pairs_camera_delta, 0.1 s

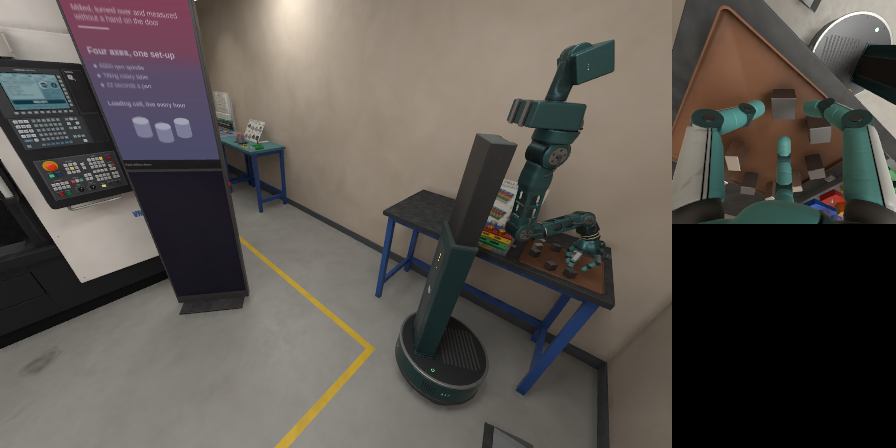R 1141 198 1157, -4 86 50, -82 -31 47, 53, tips 0 -35 152, 30 17 152, -30 18 152. Base. Camera 775, 4 -86 -50

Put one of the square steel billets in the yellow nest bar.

position x=+0 y=+1 z=+0 rotation rx=-0.1 ry=+0.0 rz=-0.1 grip=+1 thumb thumb_x=+0 thumb_y=+0 thumb_z=+0 index index_x=+0 index_y=+0 index_z=+0 middle middle_x=+0 middle_y=+0 middle_z=+0 | base forward=+0 left=+0 turn_left=+0.0
